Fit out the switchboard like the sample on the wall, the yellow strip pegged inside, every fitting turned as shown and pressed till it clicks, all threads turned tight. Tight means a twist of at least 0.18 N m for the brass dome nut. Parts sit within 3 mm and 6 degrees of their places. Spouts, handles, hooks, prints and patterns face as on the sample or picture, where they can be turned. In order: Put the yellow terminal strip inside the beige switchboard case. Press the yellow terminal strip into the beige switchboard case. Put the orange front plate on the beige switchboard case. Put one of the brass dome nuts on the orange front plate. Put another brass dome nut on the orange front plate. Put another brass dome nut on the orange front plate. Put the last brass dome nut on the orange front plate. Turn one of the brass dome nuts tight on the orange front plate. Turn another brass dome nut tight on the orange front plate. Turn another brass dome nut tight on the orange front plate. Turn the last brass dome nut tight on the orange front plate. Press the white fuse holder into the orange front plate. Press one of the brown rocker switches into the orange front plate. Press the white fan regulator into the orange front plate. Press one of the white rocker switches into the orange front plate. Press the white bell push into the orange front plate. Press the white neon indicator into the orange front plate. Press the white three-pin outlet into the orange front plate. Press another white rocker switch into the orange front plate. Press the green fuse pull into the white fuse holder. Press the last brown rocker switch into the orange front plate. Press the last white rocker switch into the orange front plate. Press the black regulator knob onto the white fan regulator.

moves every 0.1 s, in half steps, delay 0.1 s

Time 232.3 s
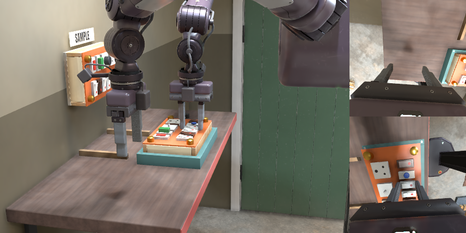C516 R509593541499600500596500473039e529492605 L474579469500600500526500596079e515487412

hold
R503516503
R503504503500500500510
R503502503
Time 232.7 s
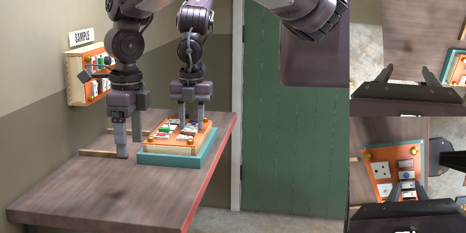C516 R509593541499600500596500473039e529492605 L474580469500600500526500596079e515487413

hold
R504500501
hold
hold
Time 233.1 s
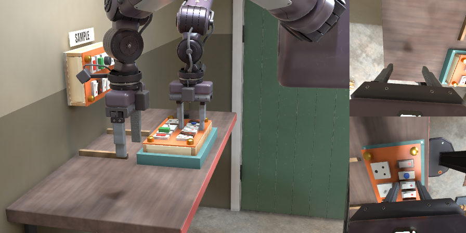C516 R509593541500600500596500473049e529492605 L474579469500600500526500596079e515487412

hold
hold
R503488503e502488499
R503476505
R501468517
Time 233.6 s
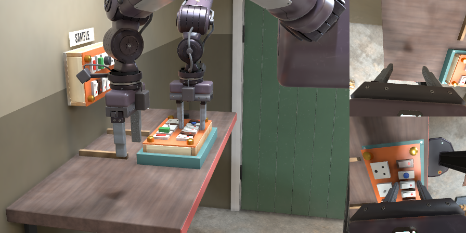C516 R509592541500600500596500473049e529491605 L474579469500600500526500596079e515487412

R502466536500500500489
R500476563
R499490585
R500498604e555496569
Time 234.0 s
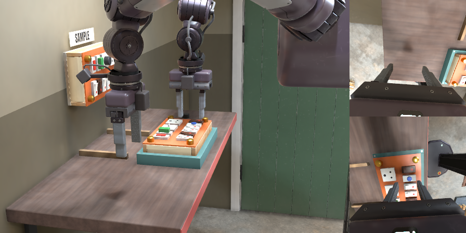C516 R509585549499600500596501473049e535487612 L474579469500600500526500596079e515487412

R498500612e563494569
R499500615
R499500615
R499500615
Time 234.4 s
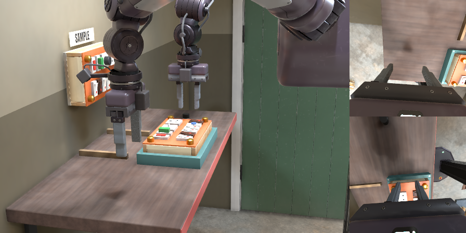C516 R508585573500600499596500473038e549486628 L474579469500600500526500596079e515487412

R497502614e559506539
R497514614
R498528610502498501500
R500542598
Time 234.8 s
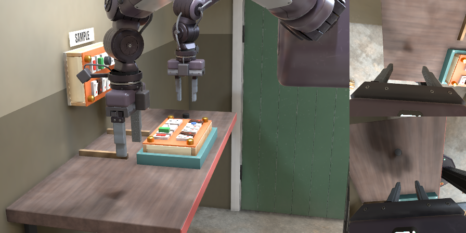C516 R507587598500600499596500473038e564489638 L474579469500600500526500596079e515487412

R500548584e518538516
R499538558e509532511
R500522534
R502508515
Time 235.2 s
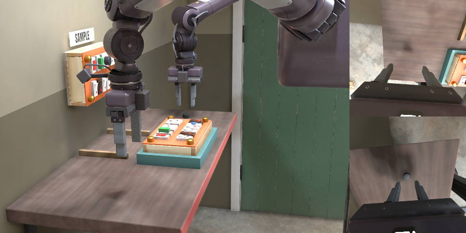C516 R507596617500600500597500474038e570496642 L474579469500600500526500596079e515487412

R503502503
R501498496500500500500
hold
R502500499
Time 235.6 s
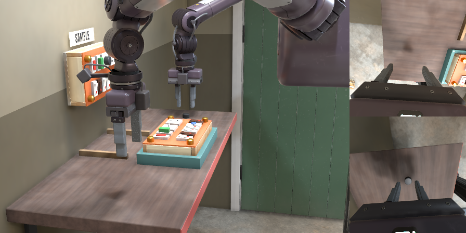C516 R507597618500600500597500474038e570496643 L474579469500600500526500596079e515487412

R502506501
R502514499e494516500
R502526499e488524498
R502536499e486522498
